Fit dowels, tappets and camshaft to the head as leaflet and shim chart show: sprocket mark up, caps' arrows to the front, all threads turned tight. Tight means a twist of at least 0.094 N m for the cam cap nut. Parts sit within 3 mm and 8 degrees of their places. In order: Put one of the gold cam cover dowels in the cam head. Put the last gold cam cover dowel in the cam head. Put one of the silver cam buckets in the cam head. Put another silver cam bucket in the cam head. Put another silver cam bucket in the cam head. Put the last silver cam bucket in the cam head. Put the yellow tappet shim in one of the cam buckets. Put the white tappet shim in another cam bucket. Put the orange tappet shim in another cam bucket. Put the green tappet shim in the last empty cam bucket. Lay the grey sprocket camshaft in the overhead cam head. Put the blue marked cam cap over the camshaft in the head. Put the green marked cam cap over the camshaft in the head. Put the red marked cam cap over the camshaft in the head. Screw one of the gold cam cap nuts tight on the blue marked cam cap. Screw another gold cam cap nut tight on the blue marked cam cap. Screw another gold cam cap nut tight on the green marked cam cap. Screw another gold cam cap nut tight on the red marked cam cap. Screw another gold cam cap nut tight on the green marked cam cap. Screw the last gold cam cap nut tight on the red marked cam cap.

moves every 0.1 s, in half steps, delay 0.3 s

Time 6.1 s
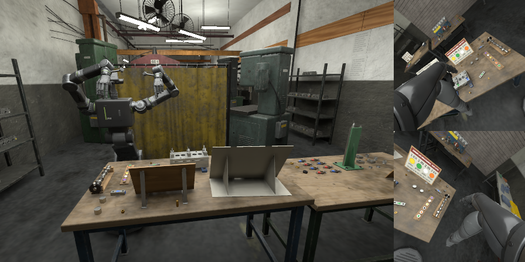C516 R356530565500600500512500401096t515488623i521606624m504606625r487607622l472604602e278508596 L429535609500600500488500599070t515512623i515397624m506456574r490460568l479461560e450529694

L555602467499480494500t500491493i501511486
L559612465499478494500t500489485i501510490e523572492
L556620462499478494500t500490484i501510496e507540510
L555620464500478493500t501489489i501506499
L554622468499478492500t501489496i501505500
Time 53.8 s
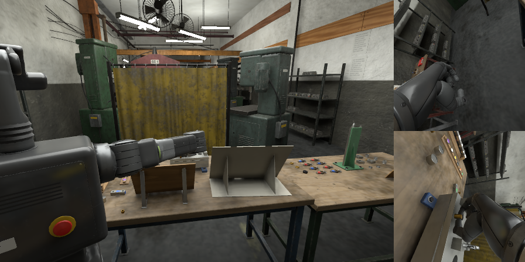C516 R475628540498583556400493506005t517531607i518558608m506545562r490543556l478542551e499571440 L291598393485598491553500415011t518472606i518434608m506457574r490460566l478460559e271579314

R438410436490520500500t500502499m500499507r500499504l501498504
R422424421487526500500m500500505l501499505
R415438416484528501500r500500502
R411452413483530502500r500500502
R409460409485530504500m500500501r500500502l500500502
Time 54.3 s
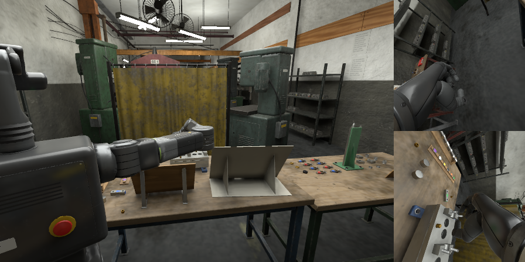C516 R465608530504586551402495517012t517528606i517566608m506543572r490540562l478539556e510563429 L291598393485598491553500416011t518472606i518434608m506457574r490460566l478460559e271579314

R409468409484532505500r500500502
R407472407484532505500r500500502
R407478407484532505500
R408482406485532506500r500500501
R410486407485532506500
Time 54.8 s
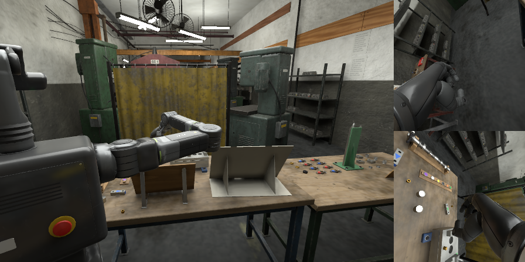C516 R443597507514592537410497543011t517529606i517566608m506543574r490540565l479539560e512562426 L291598393485599491553500415011t518472606i518434608m506457574r490460566l478460559e271579314

R408490406487532508500
R407494407487532508500e444490561
R409498409488534509500
R415502413490532507500
R425508421490528507500
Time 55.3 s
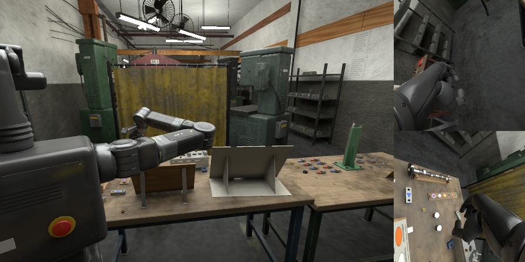C516 R420594482517596522425498566011t517529606i517566608m506543574r490540566l479539560e503562437 L291598393485598491553500415011t518472606i517434608m506457574r490460566l478460559e271579314

R448512443494520505500
R468514466495512504500
R485510484
hold
R501500498
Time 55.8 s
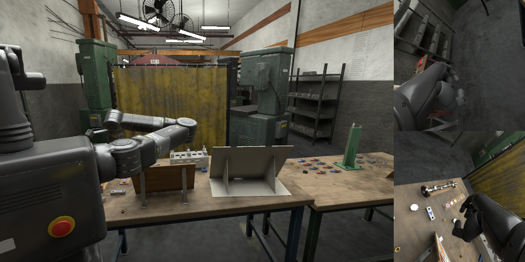C516 R402596464515598511442500582011t517529606i517566608m506543574r490540566l479539560e486561450 L290598393485599491553500415011t518472606i517434608m506457574r490460566l478460559e271579314

hold
hold
hold
hold
R502500501
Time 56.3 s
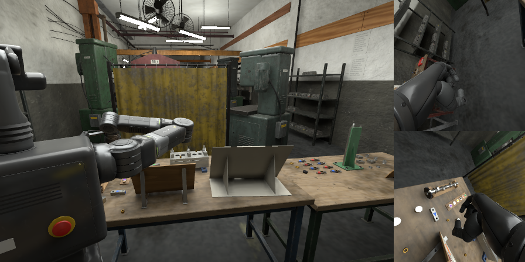C516 R400597462515598510443500582011t517529606i517566608m506543574r490540566l479539560e485561450 L291598393485599491553500415011t518472606i518434608m506457574r490460566l478460559e271579314

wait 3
B500501499
B500505493
R501498498 B499510485
B498515476
B498521469
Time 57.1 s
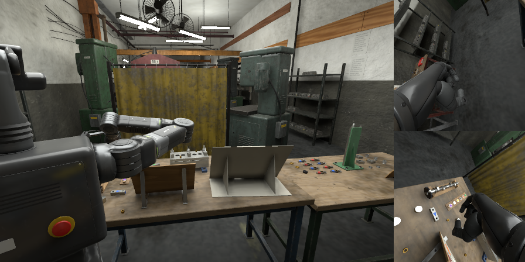C516 R401597462515598509444500583011t517529606i517566608m506543574r490540566l479539560e485561449 L291598393485598491553500415011t518472606i518434608m506457574r490460566l478460559e270579315

B498526461
B498531453
B498535446
B498539441
B498543436
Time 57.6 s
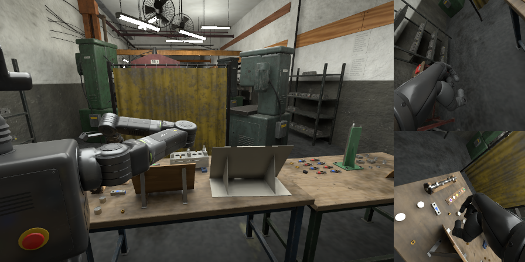C516 R407597454516598507455500589011t517529606i517566608m506543574r490540566l479539560e488561430 L288598400484598493541500409011t518472606i518434608m506457574r490460566l478460559e257579325

B497546431
B497549426
B498551423
B498553419
B498553419
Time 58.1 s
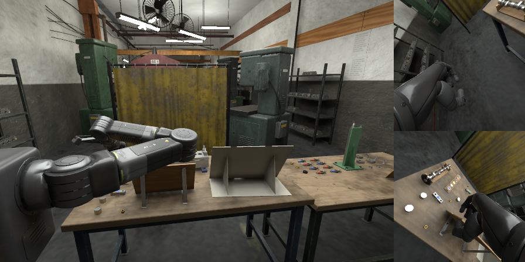C516 R413597437517598503479500598011t517529606i517566608m506543574r490540566l479539560e487561393 L285598414483599497517500402011t518472606i518434608m506457574r490460566l478460559e237579349

B498555418
B498555417
B498554419
B498553420
B498550424
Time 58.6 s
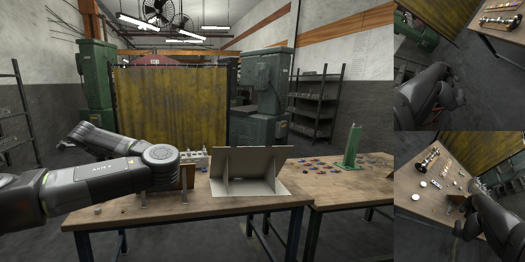C516 R415597414517598498510500600011t517529606i517566608m506543574r490540566l479539560e472561350 L286598431483599503486500401011t518472606i518434608m506457574r490460566l478460559e221579385

B498548426
B498546431
B498543436
B498539442
B498534449
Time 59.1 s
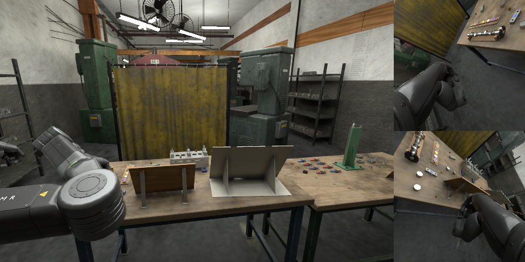C516 R411597393516598493538500593011t517529606i517566608m506543574r490540566l479539560e447561316 L292598447484599507459500409011t518472606i518434608m506457574r490460566l478460559e216579421

B498529455
B498525462
B498519470
B499514478
B499509487
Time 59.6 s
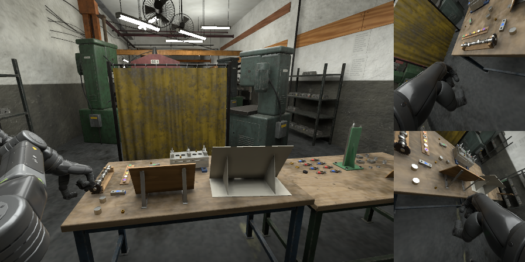C516 R405597381515598490554500584011t517529606i517566608m506543574r490540566l479539560e426561298 L298598456486599510443500418011t518472606i518434608m506457574r490460566l478460559e219579444

B500505494
B502505493
B504512485
B507522473
B511531461
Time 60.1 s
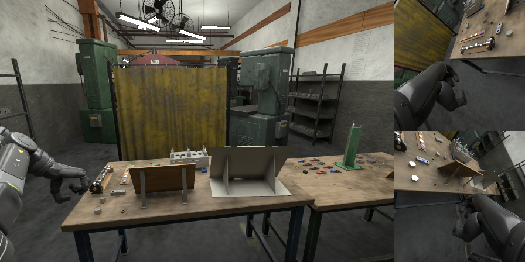C516 R403597378514598490559500581011t517529606i517566608m506543574r490540566l479539560e420561295 L301598458487599511438500421011t518472606i518434608m506457574r490460566l478460559e220579451

B515539451
B517546443
B520551436
B522555429
B524559424
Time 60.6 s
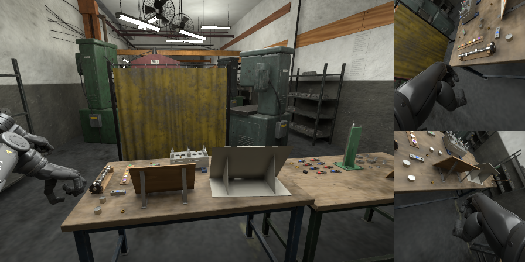C516 R398597377512598488570500571011t517529606i517566608m506543574r490540566l479539560e403561292 L309598472489599513427500432011t518472606i518434608m506457574r490460566l478460559e229579477

B524560423
B524560423
B524560424
B523558426
B521554431
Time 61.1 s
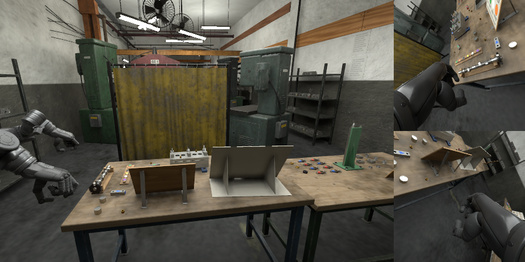C516 R390597376508598485588500548011t517529606i517566608m506543574r490540566l479539560e370561293 L332598493493599515411500455011t518472606i518434608m506457574r490460566l478460559e256579520

B519550437
B517543445
B514536454
B510528464
B506519476
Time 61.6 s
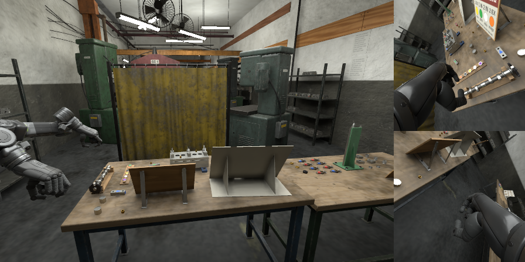C516 R383597379504598483597500525011t517529606i517566608m506543574r490540566l479539560e343561303 L356599506497599516402500479011t518472606i518434608m506457574r490460566l478460559e289579551

B504510487
hold
hold
hold
hold
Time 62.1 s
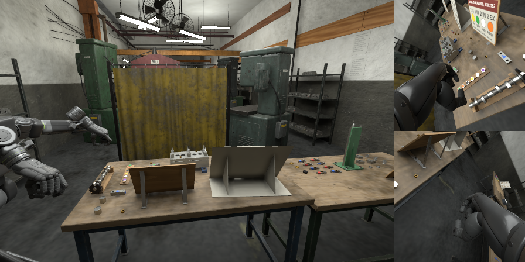C516 R381597379503598483599500517011t517529606i517566608m506543574r490540566l479539560e334561307 L364598508498599517401500487011t518472606i518434608m506457574r490460566l478460559e302579558

hold
hold
hold
hold
hold
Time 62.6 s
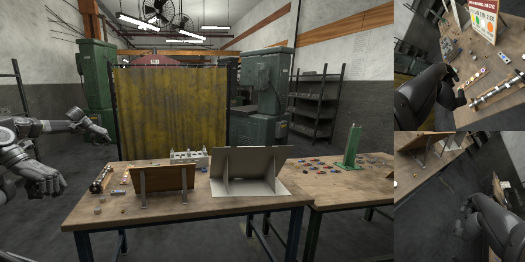C516 R381597379503598483599500517011t517529606i517566608m506543574r490540566l479539560e335561307 L364598508498599517401500487011t518472606i517434608m506457574r490460566l478460559e301579559

Lt500503504i499496505
Lt500513514i497484515
Lt500525517i498470516
Lt499533511i499467507
Lt500526503i501479500
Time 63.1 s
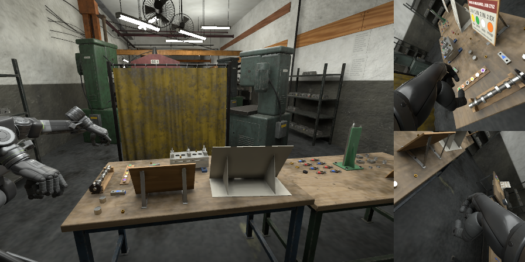C516 R381597378503598483599500517011t517529606i517566608m506543574r490540566l479539560e335561307 L364598508498599517401500487015t518474609i517431612m506457574r490460566l478460559e301579559

Lt498514499
Lt498506499
hold
hold
hold
L503492490500502500500t500495502i500508502
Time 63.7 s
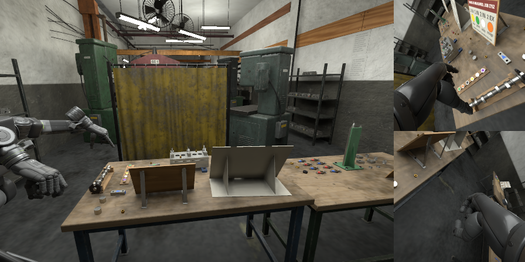C516 R381597378503598483599500517011t517529606i517566608m506543574r490540566l479539560e335561307 L364598508498599517401500487072t515513623i515395624m506457574r490460566l478460559e301579559

L508484473500506500500t500489502i500514502
L516484442503512500500t500487501i500515501e561486476
L523488412504518501500t500489500i500511500e582470464
L532496388504522501500t500491499i500510499e596464449
L536504377503526500500t500489500i500511500e598476436
L536516372503526500500t500488500i500505500e596496422
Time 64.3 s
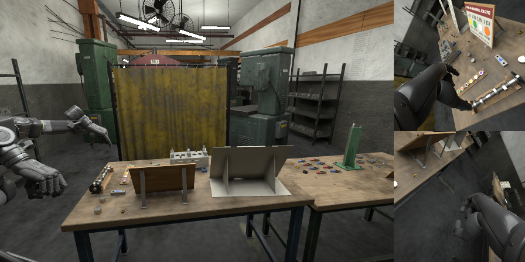C516 R381597379503598483599500517011t517529606i517566608m506543574r490540566l479539560e335561307 L366596500499598518400500493051t515500625i515410626m506457574r490460566l478460559e313577554

L535524374503526500500t500490500i500505500e588510413
L533534377504526498500t500499500i500504500
L532546378504526498500t500496499i500509499m500500498r500499498l501500499
L530560384504526498500t500498500i500501500m500500501r500499500l501501500
L529574392502524497500t500496500i500503500m500500501
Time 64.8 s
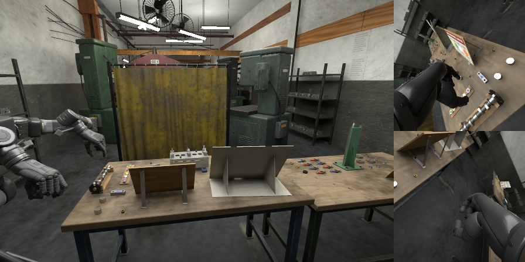C516 R382597378503598483599500517011t517529606i517566608m506543574r490540566l479539560e335561307 L376600468503598522401499515030t515484624i515422625m506457574r490460566l478460559e336575533

L526592409501520498500t500500501i500497500r500500501e523544437
L521606426501516498500e510554447
L513610450500512497500t500501500e493568462
L506606472e484566478
L502580491498504499500
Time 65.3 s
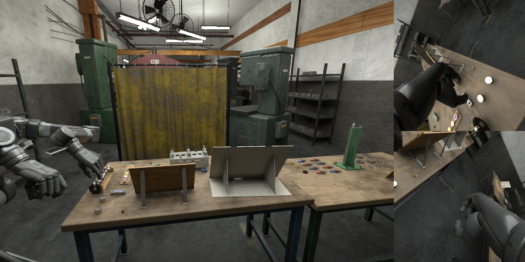C516 R382597378502598483599500517011t517529606i517566608m506543574r490540566l479539560e335561307 L384618441508597525406499535026t515482625i515426625m506457574r490459566l479461559e345585514

L498552499
L499524502
hold
hold
hold
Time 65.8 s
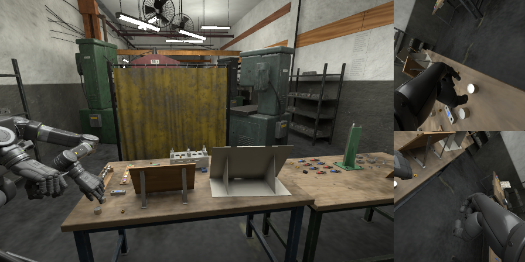C516 R381597378503598483599500517011t517529606i517566608m506543574r490540566l479539560e335561307 L385639435510597524408499539027t515483625i515424625m506457574r490459566l479461559e342596511

hold
L498498503
L496498505
hold
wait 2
L499508502
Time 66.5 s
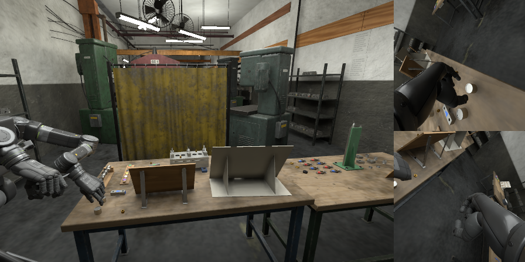C516 R381597378502598483599500517011t517529606i517566608m506543574r490540566l479539560e335561307 L385640435510597524408500539027t515483625i515424625m506457574r490459566l479461559e342596511

L497520500
L496530502
L496534502
L499528502498498499500
L499518502
L497508500
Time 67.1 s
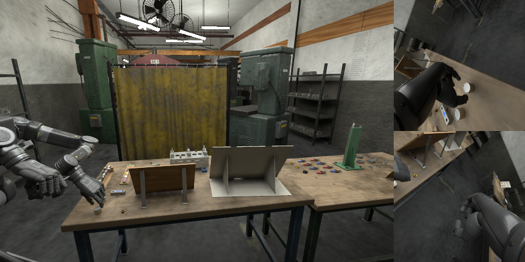C516 R381597378502598483599500517011t517529606i517566608m506543574r490540566l479539560e335561307 L385644435510597524408500539027t515483625i515424625m506457574r490459566l479461559e341599511

hold
hold
Lt500496500i500502501
Lt500494500i500504501
Li500504500
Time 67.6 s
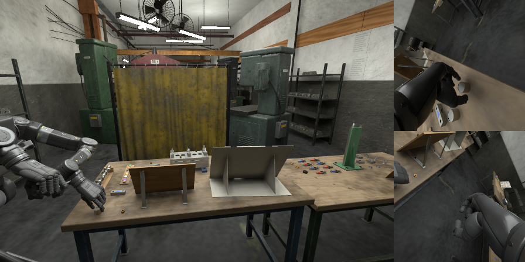C516 R381597378502598483599500517011t517529606i517566608m506543574r490540566l479539560e335561307 L385648435510597523408500538027t515483625i515424625m506457574r490459566l479461559e340600511

Lt500495500i500506500
L499498502t500496500i500506500
Lt500496500i500505500
Lt500495500i500506500
Lt500499499i500503499
Lt500495498i500507498m500500499r500500499
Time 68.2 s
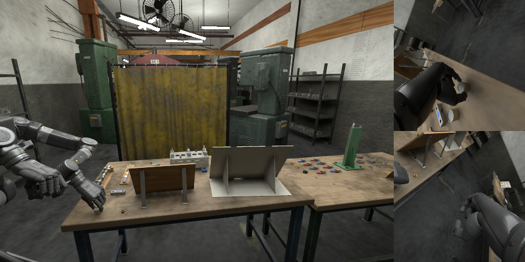C516 R381597378502598483599500517011t517529606i517566608m506543574r490540566l479539560e335561307 L385648435510597523408500539017t515476625i516431626m506457574r490459566l479461559e340600511

Lt500490497i501510497m500500497r500500497l500500498
Lt501487497i502511497l501500497
Li502511497m500500497r500500497
Lm500500497r500500497l501499497
Li501511497m500500497r500500497
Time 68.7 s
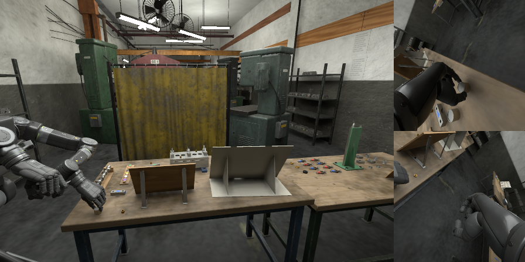C516 R381597378502598483599500517011t517529606i517566608m506543574r490540566l479539560e335561307 L385648435510597523408500538014t515474624i515434625m507457572r490460564l479461558e340600511

Lm500500497r500500497l500500498
Lm500500497r500500497l500500498
L499492502
L499484502m500500497r500499498l500499498
L498470503
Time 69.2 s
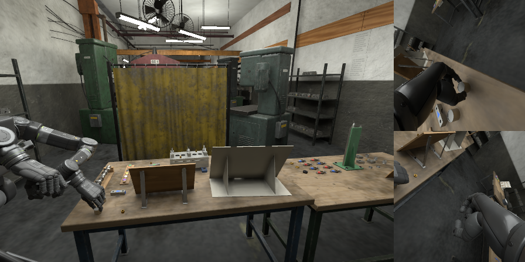C516 R381597378502598483599500517011t517529606i517566608m506543574r490540566l479539560e335561307 L385648435510597523408500538013t515474624i516434625m507457567r490460559l479461554e340600511

L498454503e513474502
L499434502m500499498r499499499l500499499
L499412502
L497400500
L497402500r500499499
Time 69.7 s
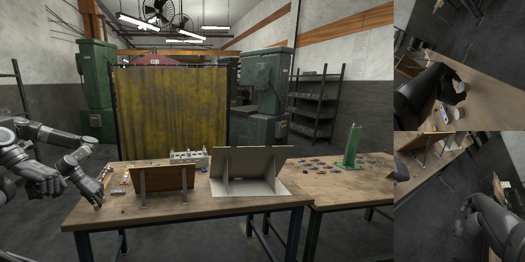C516 R381597378502598483599500517011t517529606i517566608m506543574r490540566l479539560e335561307 L385639435510597523408500539013t515474624i516434625m507456564r490459557l479459552e342596512

L497420500
L499446502e512466497
L499468502e508476496
L498486503
hold
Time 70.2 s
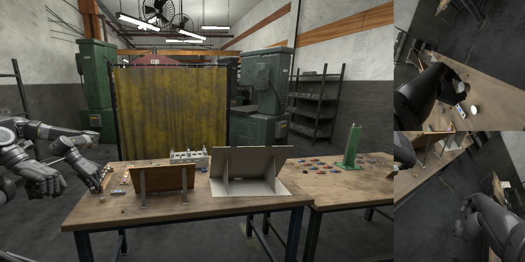C516 R381597378502598483599500517011t517529606i517566608m506543574r490540566l479539560e335561307 L385618435510597523408500539014t515474624i515434625m507456563r490458556l478459551e346586511

hold
hold
hold
B499502499
B497507496
B496513493
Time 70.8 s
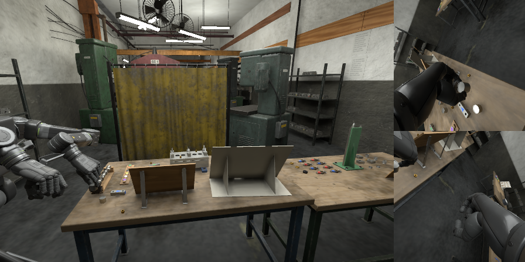C516 R381597378502598483599500517011t517529606i517566608m506543574r490540566l479539560e335561307 L385617435510597523408500539014t515474624i515434625m507456563r490458556l478459551e346585511

B494518491
B492522489
B490527486
B489532483
B488536480
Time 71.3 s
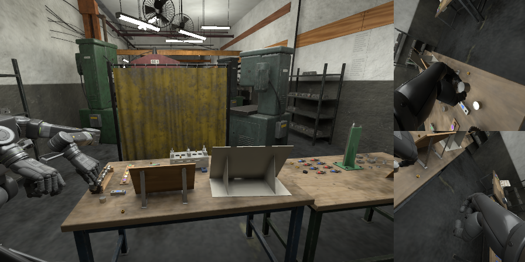C516 R377597383502598483599500514011t517529606i517566608m506543574r490540566l479539560e328561313 L382617440511597523409500541014t515474624i515434625m507456563r490458556l478459551e345585516

B486541478
B485545477
B483549475
B482553472
B481556470
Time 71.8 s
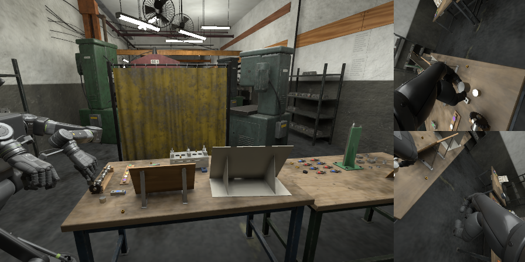C516 R365597393501599483600500507011t517529606i517566608m506543574r490540566l479539560e314561324 L374617449512597523412500547014t515474624i515434625m507456563r490458556l478459551e343585527

B481558469
B480562468
B479564467
B478565466
B478567464
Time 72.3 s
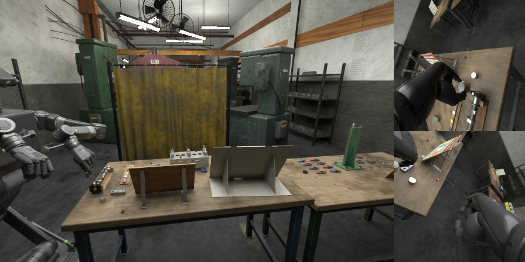C516 R346597414499599483600500495011t517529606i517566608m506543574r490540566l479539560e285561355 L362617469515597521418500558014t515474624i515434625m507456563r490458556l478459551e340585552

B477570463
B477569464
B477570464
L500498500 B477571463
B478570463
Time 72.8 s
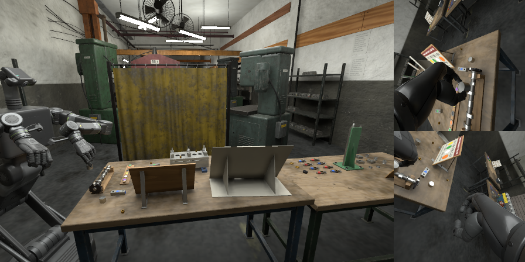C516 R328597441496598483598500482011t517529606i517566608m506543574r490540566l479539560e260561390 L351617493518597519427500568014t515474624i515434625m507456563r490458556l478459551e341585577

B478569464
B477569464
B478567465
B478566465
B479563467
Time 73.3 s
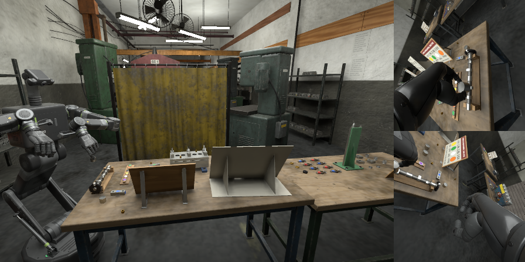C516 R315597467494598484595500469011t517529606i517566608m506543574r490540566l479539560e242561421 L344617516520597516436500577014t515474624i515434625m507456563r490458556l478459551e344585598

B480560469
B481558470
Lt502489497m500499500l500499500 B482556470
B483551473
B484547475
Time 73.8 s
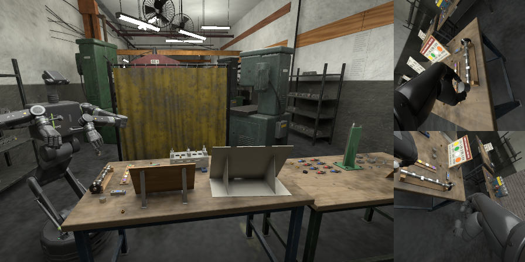C516 R304597498492598485590500457011t517529606i517566608m506543574r490540566l479539560e224561467 L340617542522597513447500585014t515474624i515434625m507456563r490458556l478459551e352585626

B485544477
B486540479
B487536481
B490530484
B491526486
